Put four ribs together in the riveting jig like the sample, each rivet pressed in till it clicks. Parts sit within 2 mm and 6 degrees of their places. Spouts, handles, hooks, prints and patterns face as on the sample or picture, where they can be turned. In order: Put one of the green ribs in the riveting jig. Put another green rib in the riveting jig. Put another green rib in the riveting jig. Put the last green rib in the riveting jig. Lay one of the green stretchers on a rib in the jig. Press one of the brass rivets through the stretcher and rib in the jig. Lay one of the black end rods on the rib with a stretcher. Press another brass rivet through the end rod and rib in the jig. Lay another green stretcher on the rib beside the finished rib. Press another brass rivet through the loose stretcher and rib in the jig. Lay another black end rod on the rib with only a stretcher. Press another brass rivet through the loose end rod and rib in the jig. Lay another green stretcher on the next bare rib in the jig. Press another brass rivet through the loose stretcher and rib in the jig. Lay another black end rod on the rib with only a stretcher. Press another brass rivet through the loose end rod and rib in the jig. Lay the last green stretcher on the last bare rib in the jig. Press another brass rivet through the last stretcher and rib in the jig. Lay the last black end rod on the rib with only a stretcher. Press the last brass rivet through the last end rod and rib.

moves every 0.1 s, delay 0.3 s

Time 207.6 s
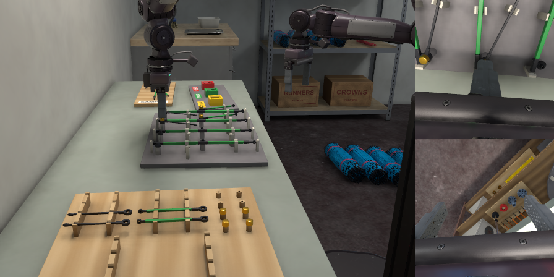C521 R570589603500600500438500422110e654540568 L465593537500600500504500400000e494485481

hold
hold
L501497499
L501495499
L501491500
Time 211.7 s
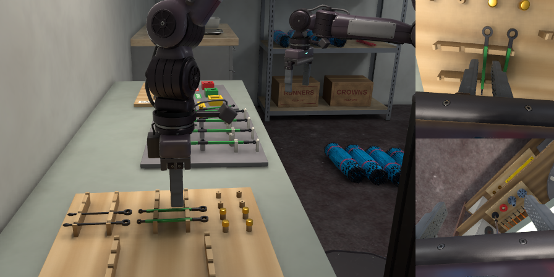C521 R570589603500600500438500421110e653540568 L484594417500600500508500400018e531464420

L501508500
L501510499
L502507500
L502503500
L502501500
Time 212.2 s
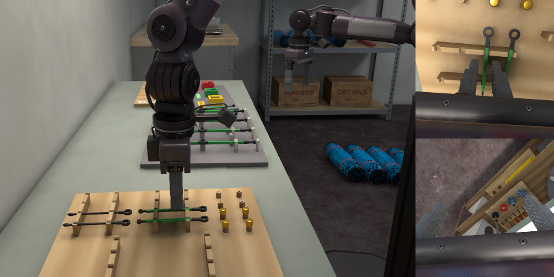C521 R570589603500600500438500421110e653540568 L484597418500600500508500400018e528466422

hold
hold
L501499500500500500482
hold
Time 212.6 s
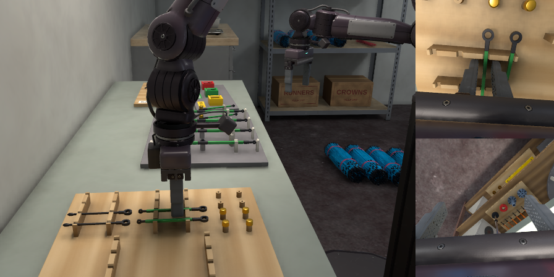C521 R570589603500600500438500421110e653540568 L485599418500600500508500400018e528466423

hold
hold
hold
hold
hold
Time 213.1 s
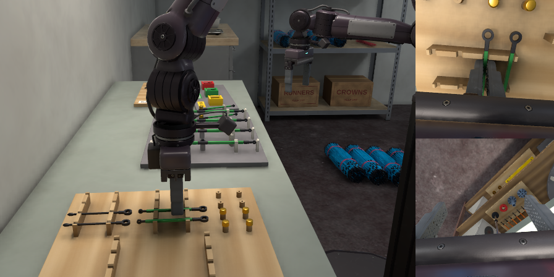C521 R570589603500600500438500421110e653540568 L484599417500600500508500400004e528466423

hold
L501494501
L501488501
L501482501
L502477502500501500500
L503480509500507500500
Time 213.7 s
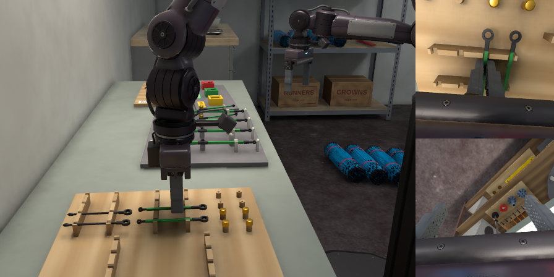C521 R570589603500600500438500421110e653540568 L484597418500600500508500400004e529465422

L505487519500514500500
L507493532500524500500
L509498543500532500500
L510500549500536500500
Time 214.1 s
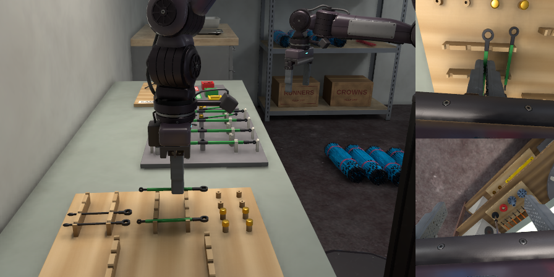C521 R570589603500600500438500421110e653540568 L485589422500600500497500400004e534462419

L509499550500537500500
L510499550500537500500
L510499550500537500500
L510499550500537500500
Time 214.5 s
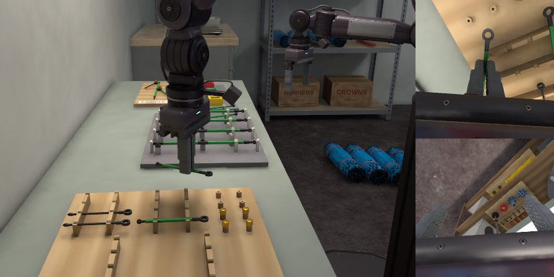C521 R570589603500600500438500422110e653540568 L489588442500600500447500415004e532461420

L510499550500537500500
L510500550500538500500
L511500550500538500500
L511499550500537500500
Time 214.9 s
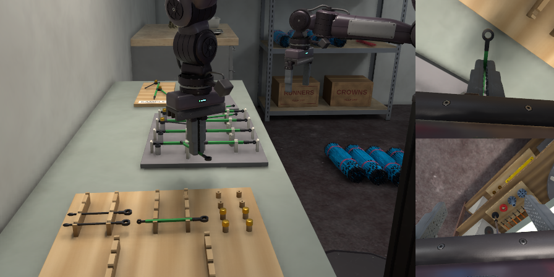C521 R570589603500600500438500421110e653540568 L492588465500600500409500458004e525465424

L510499550500537500500
L510499550500537500500e474516527
L510499550500537500500
L509499550500538500500
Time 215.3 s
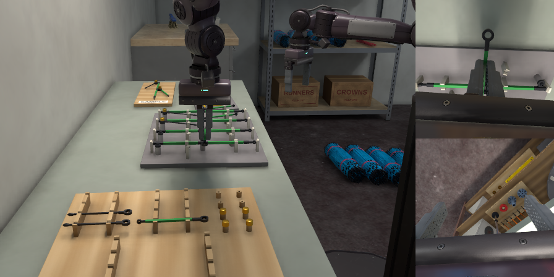C521 R570589603500600500438500421110e653540568 L496588487500600500401500515004e516472432

L511500550500537500500
L509500549501536500500
L509501545500534500500
L508505535500527500500
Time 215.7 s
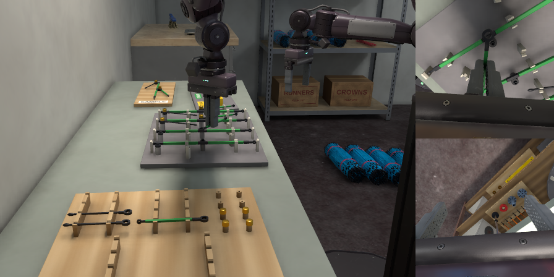C521 R570589603500600500438500421110e653540568 L500589509500600500426500567004e504479447

L506509524500518500500
L504511512500509500500
L502510504
L501507500
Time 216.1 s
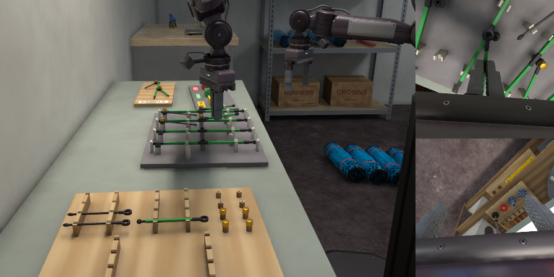C521 R570589603500600500438500421110e653540568 L503591525500600499459501591004e499484462

L501503500
L501500500
hold
hold
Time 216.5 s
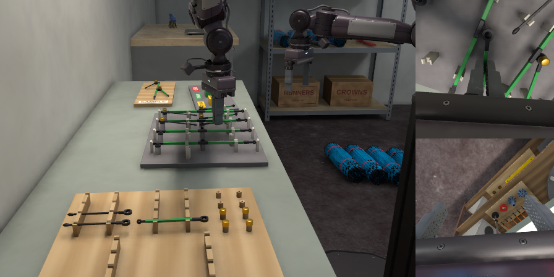C521 R570589603500600500438500421110e653540568 L503595526500600500462500592004e498486464

L501501500500501500500
L501503500
L501504500
L501505500
L501504499
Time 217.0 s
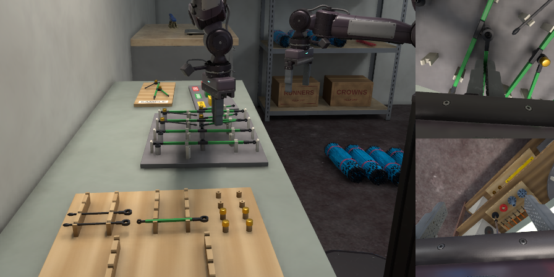C521 R570589603500600500438500421110e653540568 L503595526500600500462500593004e498486464

L501503500
hold
hold
L501499500
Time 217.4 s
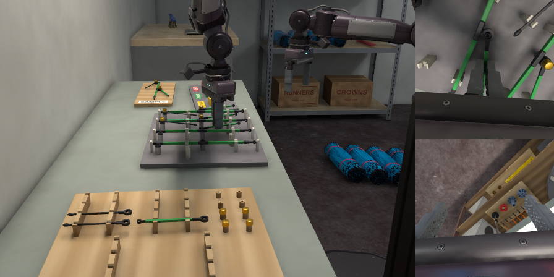C521 R570589603500600500438500421110e653540568 L503597526500600500462500593004e498487464

hold
hold
hold
L501499500500500500510
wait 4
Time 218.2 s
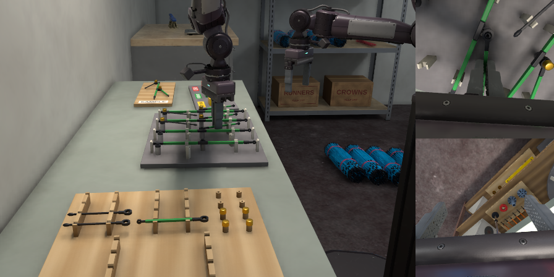C521 R570589603500600500438500421110e653540568 L503597526500600500462501593004e498487464

hold
L502498500
L502495500
L501489500500500501500
L501483499
L501481495500498500510
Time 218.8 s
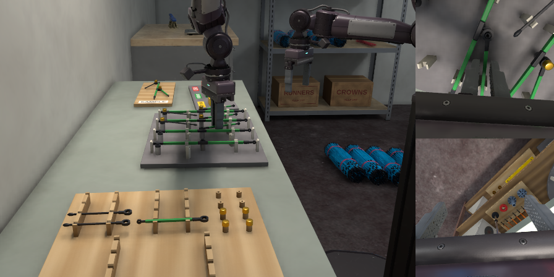C521 R570589603500600500438500421110e653540568 L503597526500600500462501593014e498487464

L501484485500496500500
L501490471500493500500
L501496456500489500500
L502499444500486500500
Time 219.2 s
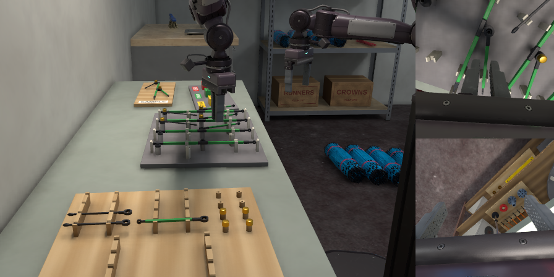C521 R570589603500600500438500421110e653540568 L503590525500600500460500592014e499483459

L502499439500484500500
L502499438500484500500
L501499438500484500500
L501499438500484500500
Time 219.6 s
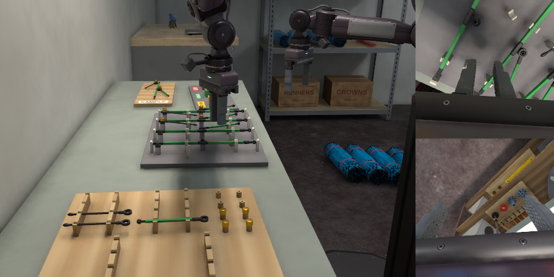C521 R570589603500600500438500421110e653540568 L503588504500600500445500583024e509476439

L502500439500484500500
L502500438500484500500e535479476
L501499438500484500500e533481481
L501499439500484501500
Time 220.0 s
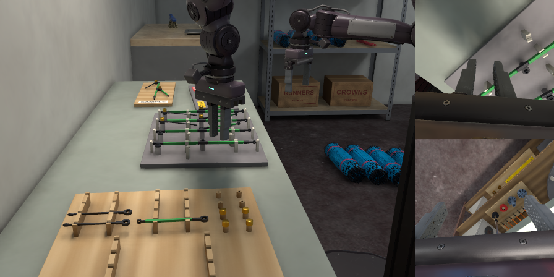C521 R570589603500600500438500421110e653540568 L504588476500600500426500567024e525466424

L501499438500484500500
L501499438500485500500
L501500440500485500500
L502503446500486500500e509498497
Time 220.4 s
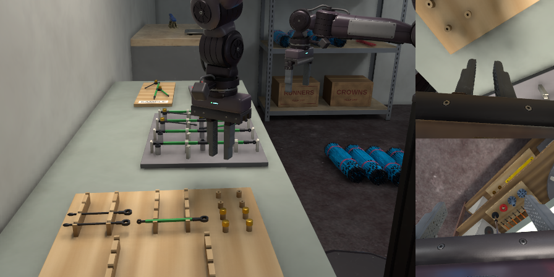C521 R570589603500600500438500421110e653540568 L504588448500600500411500546024e538457418

L501507460500490501500e504503498
L500509475500494501500
L501510488499497500500
L501509497
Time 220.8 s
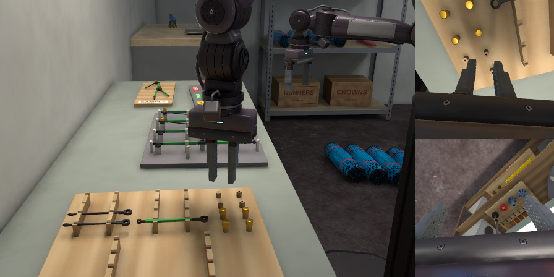C521 R570589603500600500438500421110e653540568 L504590423500600500403500526024e542455416

L501506501
hold
L501500500
hold
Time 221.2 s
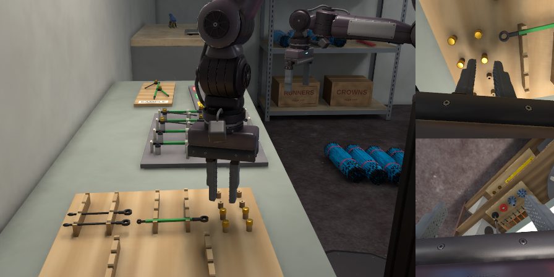C521 R570589603500600500438500421110e653540568 L504594418500600500403500522024e540458417

hold
L501502500
L501505500
L501508501
L502509500
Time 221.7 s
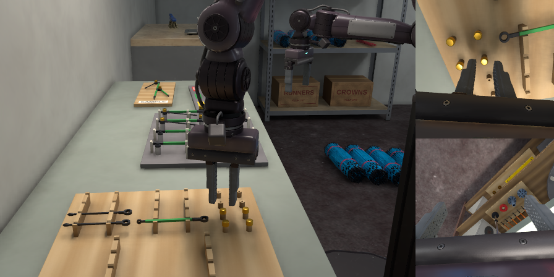C521 R570589603500600500438500421110e653540568 L504595418500600500403500522024e539458417

L501507500
L501504500
L502501500
hold
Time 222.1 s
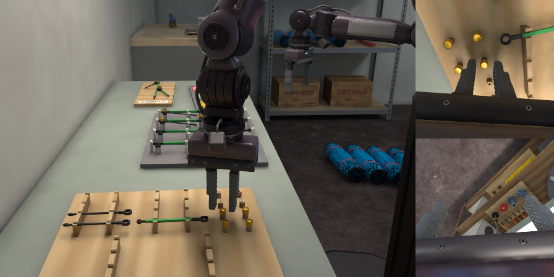C521 R570589603500600500438500421110e653540568 L504599418500600500403500522024e536460418

hold
L501499500500500500476
hold
hold
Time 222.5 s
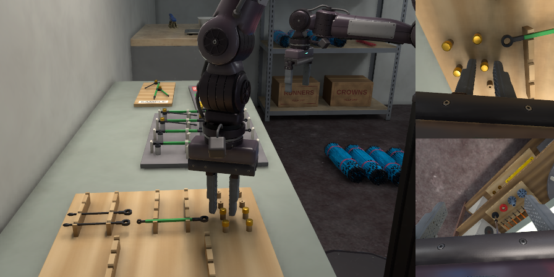C521 R570589603500600500438500421110e653540568 L504599418500600500403500522024e535461419

hold
hold
hold
hold
hold
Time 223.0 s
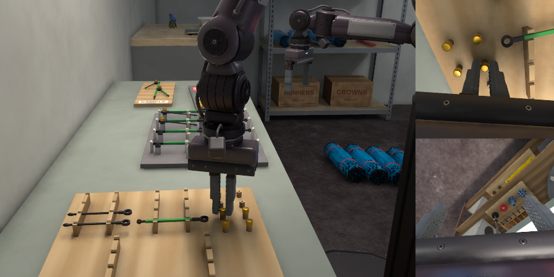C521 R570589603500600500438500421110e653540568 L504600418500600500403500522010e535461419

L501494500
L501488500
L501481501
L501476503500499501500
L501479512500496500500e516492495
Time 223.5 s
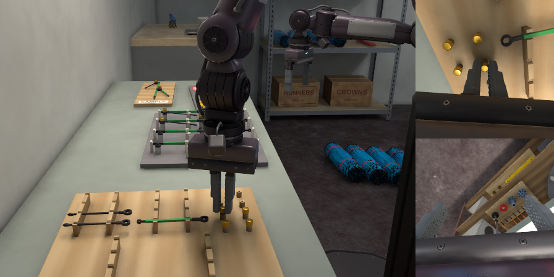C521 R570589603500600500438500421110e653540568 L504597418500600500403500522009e537459418

L499485523500494500500
L496493539500490500500
L496498551500486500500
L495500558500485500500
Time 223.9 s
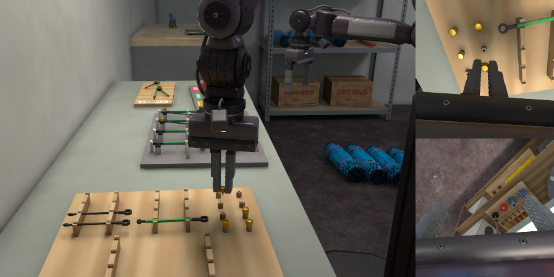C521 R570589603500600500438500421110e653540568 L504589424499600500401499517009e544455416

L495499560501485500500
L496499560501484500500
L495499561500484500500
L495499560500484500500
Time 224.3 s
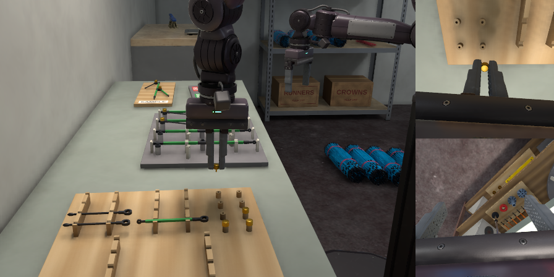C521 R570589603500600500438500422110e653540568 L501588448500600500400500495009e537460418

L495499560500484500500
L495500560500484500500
L495499560500483500500
L495499560500483500500e463515539
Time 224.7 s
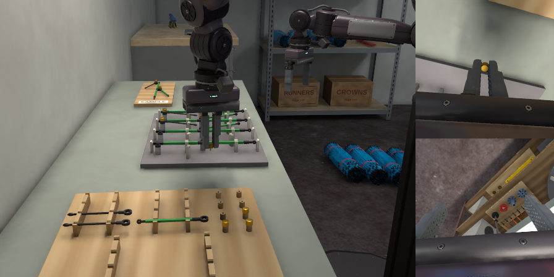C521 R570589603500600500438500421110e653540568 L498588475500600500404500471009e523468426

L495499560501484500500
L495499558500484500500
L497500554500485500500
L497500543500488500500
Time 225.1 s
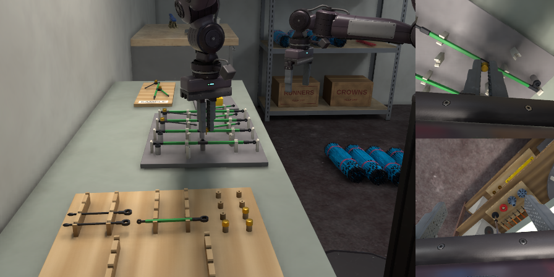C521 R570589603500600500438500421110e653540568 L495588502500600500414500448009e507475443

L499500529500492500500
L500500514501496501500
L501501504
hold
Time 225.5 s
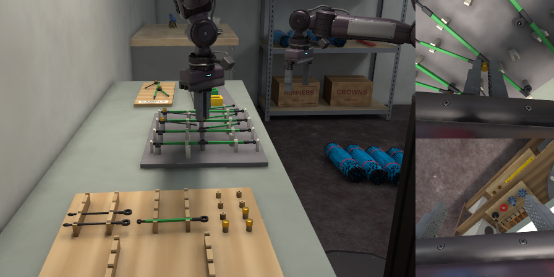C521 R570589603500600500438500421110e653540568 L493589521500600499425500434009e499480458

L501500500500500500500
hold
L501499500
hold
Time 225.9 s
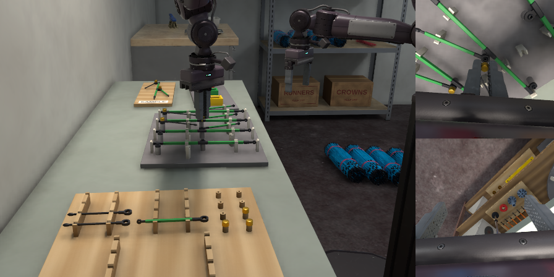C521 R570589603500600500438500421110e653540568 L493589522500600500426500433009e499481459

hold
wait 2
L501501500
L501503501
L501506501
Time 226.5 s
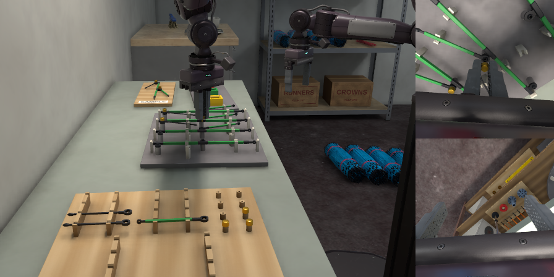C521 R570589603500600500438500421110e653540568 L493589522500600500426500433009e499481459

L501508500
L501508500
L501507500
L501505500
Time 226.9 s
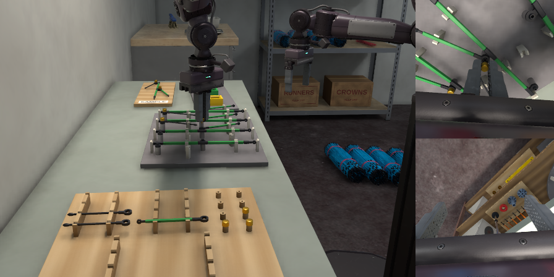C521 R570589603500600500438500421110e653540568 L493592522500600500426500433009e498482460

L501503500
hold
hold
hold
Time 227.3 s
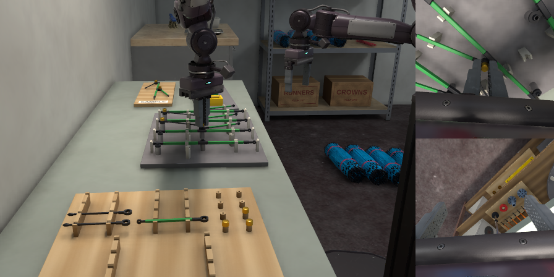C521 R570589603500600500438500421110e653540568 L493595522500600500426500433009e498483461

L501501500
L501503500
L501505500
L501507500
L501509500
hold
